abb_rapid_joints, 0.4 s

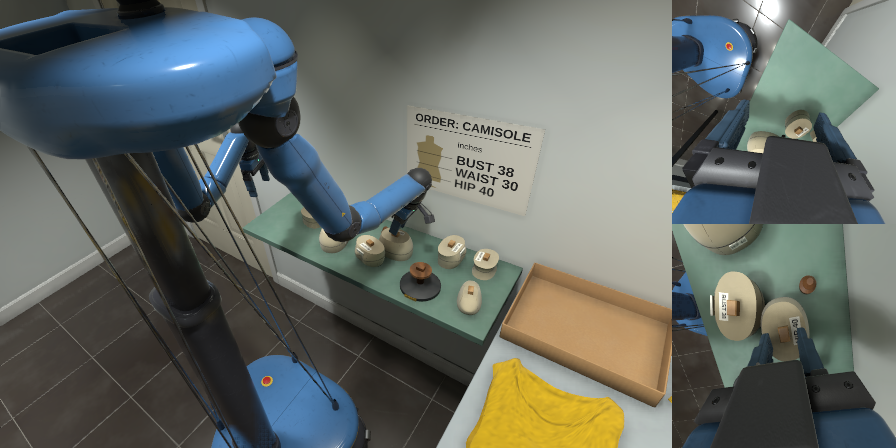R joints 10 17 73 20 -93 -98, 537 -220 914, 2 34 -94, 100 -4 0, 37. L joints 12 -3 118 2 -113 97, 406 280 1010, 4 -2 -100, 95 32 3, 94. Torso joints 831. Base. Camera -399 -753 1778, 60 51 -61, 59 -80 -10
T_ROB_R: MoveAbsJ [10.1,17.3,73.0,19.9,-92.8,-97.5], vmax, fine, tool0;
T_ROB_R: g_MoveTo 36.9;
T_ROB_L: MoveAbsJ [12.4,-2.5,117.9,1.8,-113.3,96.9], vmax, fine, tool0;
T_ROB_L: g_MoveTo 94.0;
Set_torso [830.6];
Set_base [0.0,0.0,0.0];

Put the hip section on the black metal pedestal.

T_ROB_R: MoveAbsJ [10.9,17.5,71.9,21.6,-92.6,-98.6], vmax, fine, tool0;
Set_base [0.0,0.1,0.0];
